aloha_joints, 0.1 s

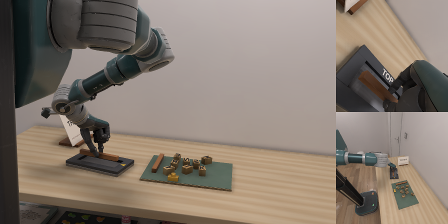R joints 78 4 -119 82 -135 83 -79, 540 22 901, -6 -32 -95, 98 -21 0, 3, tips 15 35 124, 16 60 125, 7 45 63, -10 42 56, -22 42 51. Torso joints 840. Base. Camera -622 -398 1363, 95 16 -25, 18 -98 5
[1.357, 0.077, -2.080, 1.423, -2.358, 1.451, -1.377, 0.03, 0.015, 0.035, 0.124, 0.016, 0.060, 0.125, 0.007, 0.045, 0.063, -0.010, 0.042, 0.056, -0.022, 0.042, 0.051, 0.840, 0.000, 0.000, 0.000]

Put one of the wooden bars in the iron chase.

[1.353, 0.075, -2.085, 1.418, -2.363, 1.448, -1.378, 0.00, 0.016, 0.048, 0.120, 0.017, 0.048, 0.121, 0.006, 0.045, 0.063, -0.010, 0.042, 0.056, -0.021, 0.042, 0.051, 0.840, 0.000, 0.000, 0.000]
